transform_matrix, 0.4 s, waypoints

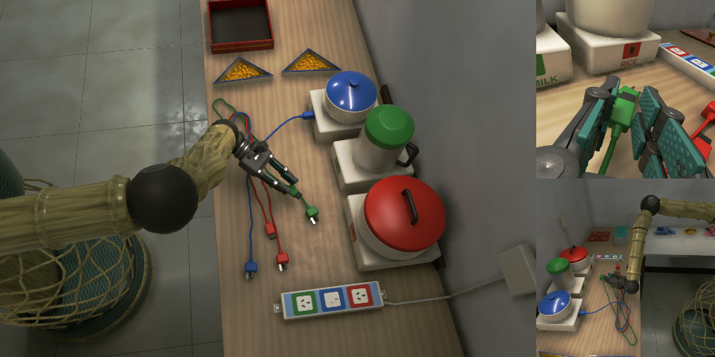R 868 -186 88, 58 -74 -34, -80 -59 -10, 24. Camera 661 -609 1092, 14 41 -90, 95 -32 1
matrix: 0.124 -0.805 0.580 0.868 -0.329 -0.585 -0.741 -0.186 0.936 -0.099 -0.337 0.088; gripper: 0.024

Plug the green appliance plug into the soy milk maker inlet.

matrix: 0.126 -0.805 0.580 0.868 -0.329 -0.585 -0.741 -0.187 0.936 -0.097 -0.338 0.096; gripper: 0.000
